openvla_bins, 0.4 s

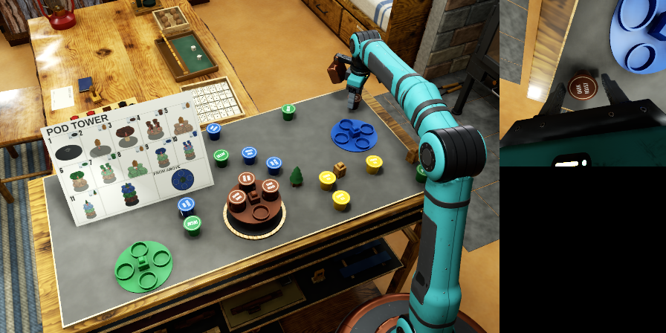R 374 -241 1601, 2 67 75, -50 65 -57, 68. Camera 1097, -2 -66 -75

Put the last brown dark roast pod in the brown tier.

128 128 128 128 128 128 111
